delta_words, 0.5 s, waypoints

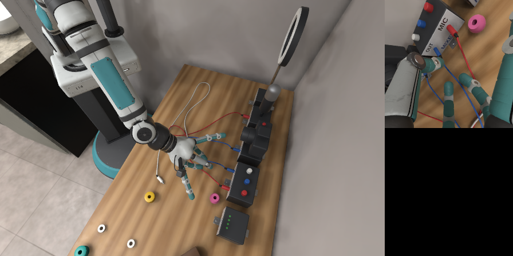R 39 630 246, 73 67 -16, -49 67 55, 36, tips 0 -26 147, 112 -37 129, 15 21 147, -16 21 147, -112 -37 129. Camera 719, -1 85 53, 100 1 0

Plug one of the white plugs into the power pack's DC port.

R left 91 down 13 near 16 tipnear 11 cw 27 tipleft 18 open 1t500500500i500500500m500500500r500500500l500500500
